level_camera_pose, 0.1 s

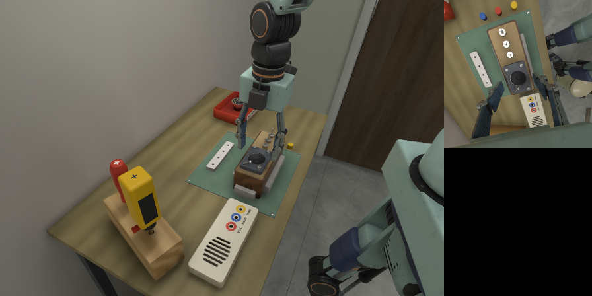R 97 405 498, 1 100 0, 87 -1 -49, 74. Camera 525, 1 64 77, 100 -2 0
R524601375501600500587499451074

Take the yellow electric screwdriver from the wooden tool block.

R523595374501600500580499440066
